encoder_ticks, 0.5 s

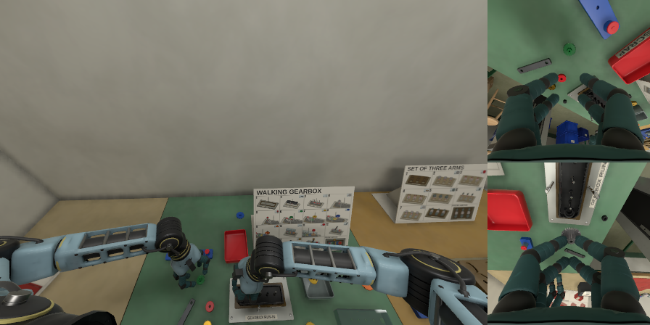R joints 55 23 -96 114 -122 69 73, 263 54 160, -11 29 -95, -94 -34 0, 8, tips 18 -9 131, 19 16 131, -19 7 130, -19 -6 130. L joints 21 70 -62 128 -118 68 22, 271 212 134, -11 -20 -97, 85 -53 1, 30, tips 19 23 131, 19 -23 131, -19 -23 131, -19 23 131. Torso joints 831. Base. Camera 135 20 780, 74 15 -66, 20 -98 0
2677,2307,956,3345,660,2831,2883,8,18,-9,131,19,16,131,-19,7,130,-19,-6,130,2289,2842,1339,3499,702,2818,2301,30,19,23,131,19,-23,131,-19,-23,131,-19,23,131,831,0,0,2048

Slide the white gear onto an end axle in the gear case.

2677,2310,956,3347,660,2830,2882,0,18,-5,129,19,10,129,-19,2,128,-19,-3,129,2290,2840,1338,3500,700,2820,2304,30,19,23,131,19,-23,131,-19,-23,131,-19,23,131,831,-8,30,1985
